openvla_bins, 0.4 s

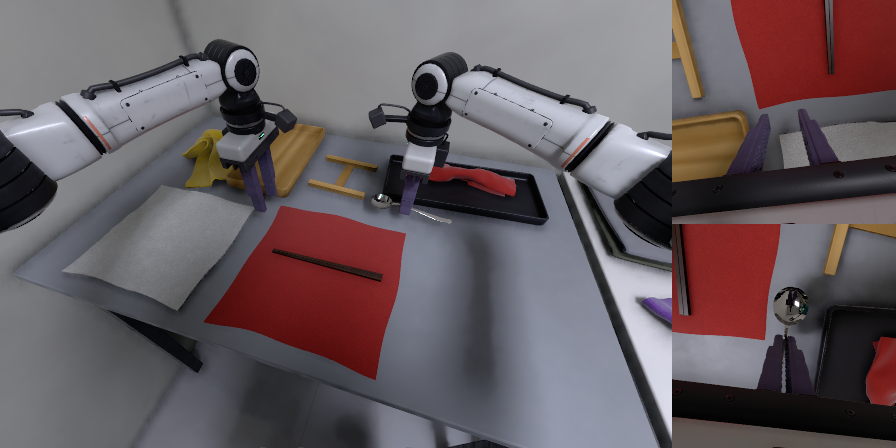R 151 -38 592, 0 67 75, 32 -71 63, 6. L -152 -56 593, 0 67 74, -29 71 -64, 42. Base. Head 0 48. Camera 466, 0 -67 -74

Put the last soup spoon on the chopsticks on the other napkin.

85 143 112 127 127 127 9 128 128 128 128 128 128 83 128 128 128 128 128
